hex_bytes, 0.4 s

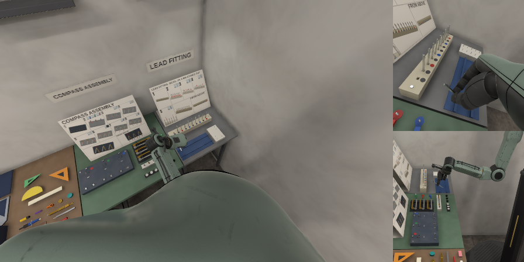R -121 814 448, -12 97 22, 91 1 42, 0, tips 19 47 148, 22 67 151, 8 53 78, -13 51 69. Base. Head 14 56. Camera 1689, 0 83 56, 100 0 0

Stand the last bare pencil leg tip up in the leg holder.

9F387A724866DD2853FFF80D8217F980C7E77F58008077F08008057EF800800800800800
